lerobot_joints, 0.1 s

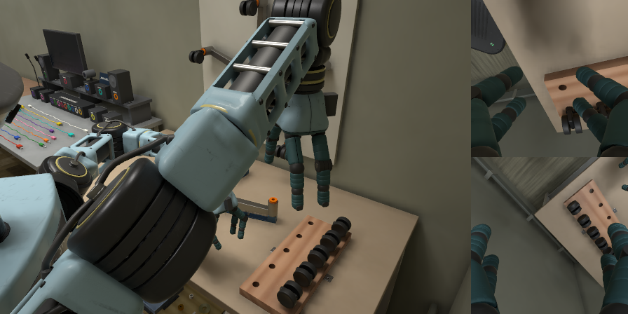R joints 131 -14 -102 27 -52 115 136, 475 35 459, 0 0 -100, 0 100 0, 112, tips 19 -66 131, 19 66 131, -19 66 131, -19 -66 131. L joints 52 81 -54 121 -88 79 60, 408 292 128, 8 -23 -97, 92 39 -2, 52, tips 19 34 131, 19 -34 131, -19 -34 131, -19 34 131. Torso joints 681. Base. Camera 304 -368 715, 18 87 -46, 98 -20 -1
{"right_j1.pos": 131.0, "right_j2.pos": -14.0, "right_j3.pos": -101.6, "right_j4.pos": 27.0, "right_j5.pos": -51.6, "right_j6.pos": 115.3, "right_j7.pos": 135.7, "right_grip.pos": 100, "right_thumb_x.pos": 18.6, "right_thumb_y.pos": -65.8, "right_thumb_z.pos": 131.2, "right_index_x.pos": 18.6, "right_index_y.pos": 65.7, "right_index_z.pos": 131.2, "right_middle_x.pos": -18.6, "right_middle_y.pos": 65.7, "right_middle_z.pos": 131.2, "right_ring_x.pos": -18.6, "right_ring_y.pos": -65.7, "right_ring_z.pos": 131.2, "left_j1.pos": 51.5, "left_j2.pos": 81.5, "left_j3.pos": -54.1, "left_j4.pos": 120.9, "left_j5.pos": -88.0, "left_j6.pos": 79.1, "left_j7.pos": 60.0, "left_grip.pos": 46, "left_thumb_x.pos": 18.6, "left_thumb_y.pos": 33.8, "left_thumb_z.pos": 131.2, "left_index_x.pos": 18.6, "left_index_y.pos": -34.1, "left_index_z.pos": 131.1, "left_middle_x.pos": -18.6, "left_middle_y.pos": -33.8, "left_middle_z.pos": 131.0, "left_ring_x.pos": -18.6, "left_ring_y.pos": 34.2, "left_ring_z.pos": 130.8, "t1.pos": 680.9, "forward.pos": 0.0, "left.pos": 0.0, "turn_left.pos": 0.0}

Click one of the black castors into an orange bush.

{"right_j1.pos": 131.0, "right_j2.pos": -14.0, "right_j3.pos": -101.5, "right_j4.pos": 26.9, "right_j5.pos": -51.6, "right_j6.pos": 115.4, "right_j7.pos": 135.7, "right_grip.pos": 100, "right_thumb_x.pos": 18.6, "right_thumb_y.pos": -65.8, "right_thumb_z.pos": 131.2, "right_index_x.pos": 18.6, "right_index_y.pos": 65.7, "right_index_z.pos": 131.2, "right_middle_x.pos": -18.6, "right_middle_y.pos": 65.7, "right_middle_z.pos": 131.2, "right_ring_x.pos": -18.6, "right_ring_y.pos": -65.7, "right_ring_z.pos": 131.2, "left_j1.pos": 56.8, "left_j2.pos": 66.0, "left_j3.pos": -56.9, "left_j4.pos": 110.0, "left_j5.pos": -95.8, "left_j6.pos": 83.7, "left_j7.pos": 68.5, "left_grip.pos": 47, "left_thumb_x.pos": 18.6, "left_thumb_y.pos": 33.7, "left_thumb_z.pos": 131.1, "left_index_x.pos": 18.6, "left_index_y.pos": -34.7, "left_index_z.pos": 131.1, "left_middle_x.pos": -18.6, "left_middle_y.pos": -33.8, "left_middle_z.pos": 130.9, "left_ring_x.pos": -18.6, "left_ring_y.pos": 34.6, "left_ring_z.pos": 130.8, "t1.pos": 680.8, "forward.pos": 0.1, "left.pos": 0.1, "turn_left.pos": 0.0}
